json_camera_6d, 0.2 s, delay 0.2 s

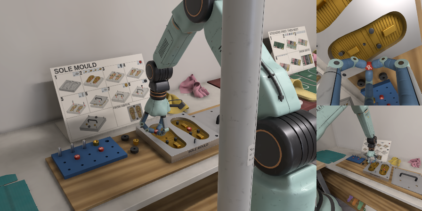R -6 104 1140, -4 90 44, -43 38 -82, 15, tips 0 -16 132, 13 7 133, -14 8 132. Base. Camera 657, 3 -90 -44
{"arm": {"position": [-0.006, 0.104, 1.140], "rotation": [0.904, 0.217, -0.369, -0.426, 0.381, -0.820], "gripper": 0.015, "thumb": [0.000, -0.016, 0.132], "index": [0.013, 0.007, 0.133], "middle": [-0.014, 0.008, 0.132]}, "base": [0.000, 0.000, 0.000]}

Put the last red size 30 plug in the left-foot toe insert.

{"arm": {"position": [0.033, 0.107, 1.159], "rotation": [0.904, 0.214, -0.371, -0.427, 0.385, -0.818], "gripper": 0.001, "thumb": [0.000, -0.013, 0.131], "index": [0.010, 0.006, 0.131], "middle": [-0.012, 0.007, 0.131]}, "base": [0.000, 0.000, 0.000]}
